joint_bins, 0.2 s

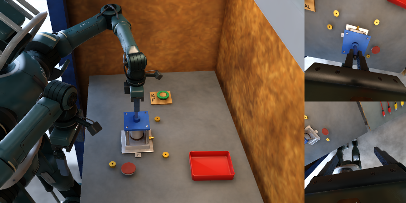R joints 132 53 -96 126 -53 98 -106, 299 -186 366, 0 0 -100, 0 -100 0, 110. L joints 104 56 -103 120 -83 85 -101, 390 215 198, 0 0 -100, 27 -96 0, 13. Torso joints 452. Base. Camera 610 -768 1105, -12 74 -66, 98 17 2

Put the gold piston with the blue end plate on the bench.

128 128 128 128 128 128 128 255 135 127 135 123 138 138 124 0 128 128 128 128
